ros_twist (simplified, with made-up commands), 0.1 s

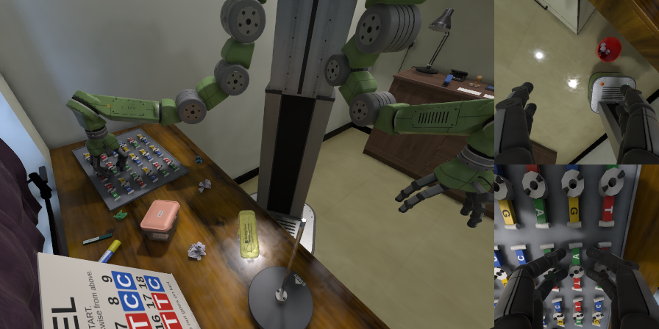R 350 -611 27, -3 -4 -100, 86 -51 0, 29, tips 18 -23 147, 18 22 147, -18 22 147, -18 -23 147. L 359 388 157, 0 0 -100, 0 -100 0, 126, tips 18 74 147, 18 -74 147, -18 -74 147, -18 74 147. Base. Camera 840 27 579, -76 -19 -63, -27 96 3

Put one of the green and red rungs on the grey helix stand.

right_twist: {linear: {x: 0.000, y: 0.000, z: -0.008}, angular: {x: 0.00, y: 0.00, z: 0.00}}
right_gripper: {position: 0.030}
right_thumb: {thumb_x: 0.000, thumb_y: 0.000, thumb_z: 0.000}
right_index: {index_x: 0.000, index_y: 0.000, index_z: 0.000}
right_middle: {middle_x: 0.000, middle_y: 0.000, middle_z: 0.000}
right_ring: {ring_x: 0.000, ring_y: 0.000, ring_z: 0.000}
left_twist: {linear: {x: 0.000, y: 0.000, z: 0.000}, angular: {x: 0.00, y: 0.00, z: 0.00}}
left_gripper: {position: 0.126}
left_thumb: {thumb_x: 0.000, thumb_y: 0.000, thumb_z: 0.000}
left_index: {index_x: 0.000, index_y: 0.000, index_z: 0.000}
left_middle: {middle_x: 0.000, middle_y: 0.000, middle_z: 0.000}
left_ring: {ring_x: 0.000, ring_y: 0.000, ring_z: 0.000}
cmd_vel: {linear: {x: 0.000, y: 0.000}, angular: {z: 0.00}}
